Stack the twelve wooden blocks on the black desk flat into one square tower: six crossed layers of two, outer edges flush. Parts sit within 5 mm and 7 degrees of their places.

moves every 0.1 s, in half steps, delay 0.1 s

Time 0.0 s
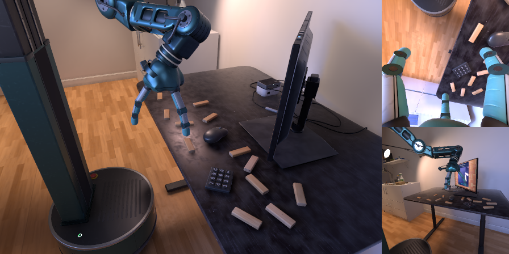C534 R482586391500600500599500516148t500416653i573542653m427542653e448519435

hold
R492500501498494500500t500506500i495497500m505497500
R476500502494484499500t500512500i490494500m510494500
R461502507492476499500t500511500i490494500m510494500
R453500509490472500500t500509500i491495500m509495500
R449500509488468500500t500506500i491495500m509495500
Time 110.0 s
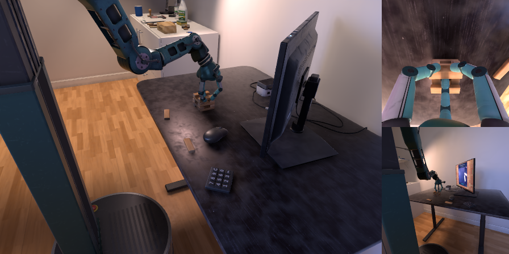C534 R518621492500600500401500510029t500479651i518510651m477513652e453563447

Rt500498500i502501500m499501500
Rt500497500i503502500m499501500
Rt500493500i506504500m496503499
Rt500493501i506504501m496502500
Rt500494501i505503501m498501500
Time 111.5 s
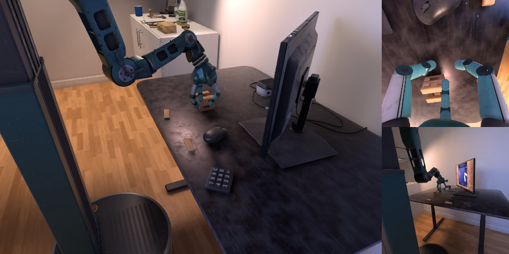C534 R511615467500600501406500534047t500469652i527516652m472516652e442569433

R471508394498530500500
R471510396498530500500
R471514394498530502500
R474516399500528500500
R479522421498524500500
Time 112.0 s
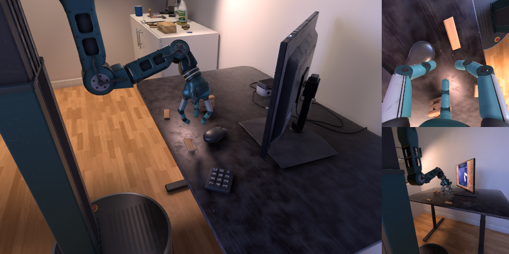C534 R503617438500600501419499559047t500469652i527516652m472516652e428570423

R485526447498518500500
R492518474498510500500
hold
R500502500
hold
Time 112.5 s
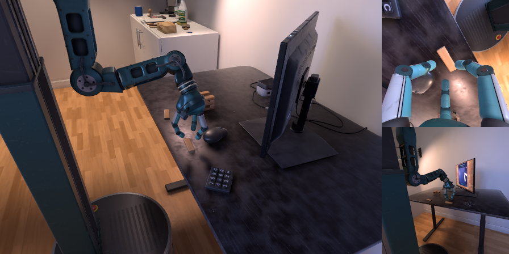C534 R499621425500600501429500570047t500469652i527516652m472516652e423570422

R500504500t500497500i503502500m498501500
R500520500
R502538498
R502544498
R502540500
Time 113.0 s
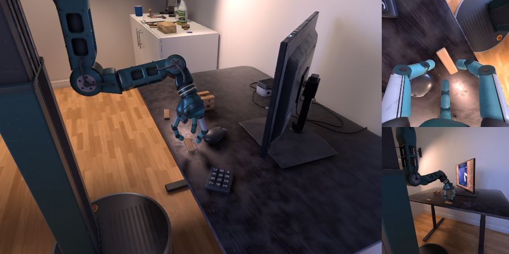C534 R499626425500600500428500570052t500466652i530517652m471517653e422570422

R500532500
R500524500
R498512500
hold
hold
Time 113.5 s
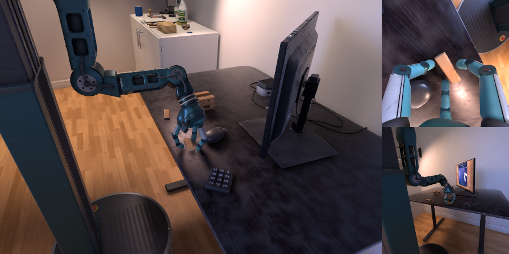C534 R499633425500600500428500570052t500466652i530518652m471517652e423570422

Rt500505500i496498500m504498500
Rt500511500i491495500m509495500
Rt500511500m510494500
Rt500505500i491495500m509495500
Rt500504500i497498500m504498500
Rt500501500i499499500
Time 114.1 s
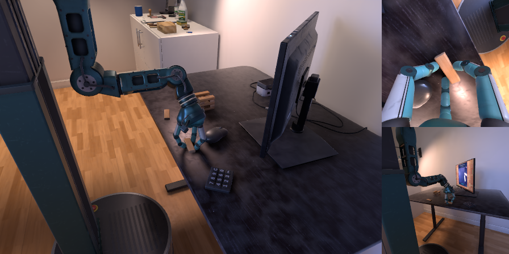C534 R499633425500600500428500570034t500476652i523513652m479512652e423570422

Rt500505498i495497498m505497498
Rt500506497i492496496m507496496
R500488502i492496497
R502454502t500505498i492495497m506497497
R505424512500498500500t500504499
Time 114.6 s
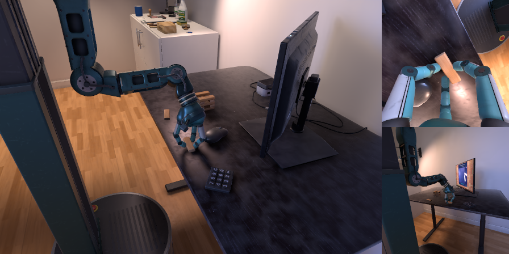C534 R499631425500600500428500570028t500480651i523513652m483510650e423570422

R506406528500496500500
R513410549500494500500
R520428571m504498499
R528450590500496502500
R530470602500494502500
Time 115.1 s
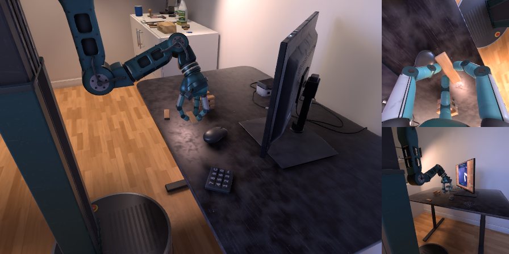C534 R503609438501600500426501567026t500481651i523513652m484509650e429570424

R531486606500494502500
R531494606502496502500
R531498606502496500500
R529500606502496500500
R529500608502494500500
